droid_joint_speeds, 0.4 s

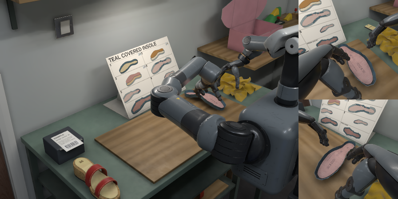R joints 53 103 -63 94 141 -57 -18, 509 -426 100, -26 42 -87, 94 33 -12, 83, tips 17 -3 124, 28 96 125, 6 97 125, -17 97 121. L joints 90 15 -73 74 -114 56 -96, 498 -282 106, -18 -44 -88, -98 19 11, 83, tips 17 3 124, 28 -96 125, 6 -96 125, -17 -97 121. Torso joints 570. Base. Camera -291 918 887, 61 -61 -50, -70 -71 1

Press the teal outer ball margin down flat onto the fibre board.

[0.00, 0.00, 0.00, 0.00, 0.00, 0.00, 0.00, 0.24, 0.115, 0.088, -0.013, 0.005, 0.051, -0.018, 0.000, 0.035, -0.003, -0.003, 0.022, -0.002, 0.00, 0.00, 0.00, 0.00, 0.00, 0.00, 0.00, 0.13, 0.000, 0.000, 0.000, 0.000, 0.000, 0.000, 0.000, 0.000, 0.000, 0.000, 0.000, 0.000, 0.000, 0.000, 0.000, 0.000]
